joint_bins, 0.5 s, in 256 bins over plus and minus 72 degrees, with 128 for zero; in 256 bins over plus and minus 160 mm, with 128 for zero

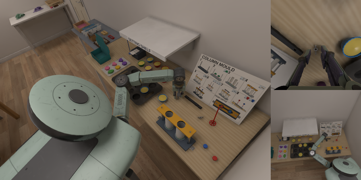R joints -38 99 82 103 88 95 91, 735 -109 866, 13 5 -99, -40 92 -1, 32. Torso joints 593. Base. Camera 51 -365 1764, 49 48 -73, 54 -82 -18

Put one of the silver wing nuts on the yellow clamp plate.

128 125 132 128 131 125 127 67 128 128 128 128
